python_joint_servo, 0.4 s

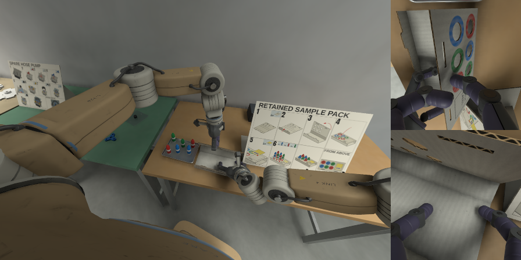R joints 80 1 -123 90 -20 -50 -142, 457 37 16, 65 38 -66, 51 -86 0, 61, tips 0 -39 146, 0 39 147. L joints 90 13 -89 72 -80 0 -20, 465 113 109, 8 -16 -98, 98 18 5, 0, tips 0 0 146, 0 -11 108. Torso joints 501. Base. Camera 92 37 572, 63 31 -71, 44 -90 0
right.servo_j([1.390, 0.012, -2.153, 1.572, -0.343, -0.867, -2.474])
right.gripper.move(0.061)
right.move_thumb(0.000, -0.039, 0.146)
right.move_index(0.000, 0.039, 0.147)
left.servo_j([1.577, 0.226, -1.553, 1.264, -1.400, -0.005, -0.355])
left.gripper.move(0.000)
left.move_thumb(0.000, 0.000, 0.146)
left.move_index(0.000, -0.011, 0.108)
torso.move(0.501)
base.move(0.000, 0.000, 0.000)

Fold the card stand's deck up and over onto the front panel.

right.servo_j([1.395, 0.014, -2.143, 1.571, -0.373, -0.852, -2.469])
right.gripper.move(0.070)
right.move_thumb(0.000, -0.041, 0.147)
right.move_index(0.000, 0.046, 0.148)
left.servo_j([1.655, 0.180, -1.680, 1.130, -1.329, 0.124, -0.420])
left.move_index(0.000, -0.012, 0.108)
torso.move(0.492)
